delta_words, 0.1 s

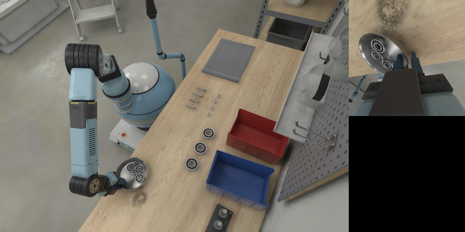R -337 956 235, 25 94 22, -71 34 -62, 24. Camera 982, -8 85 52, 100 10 0

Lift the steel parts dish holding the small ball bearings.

R right 0 close 24
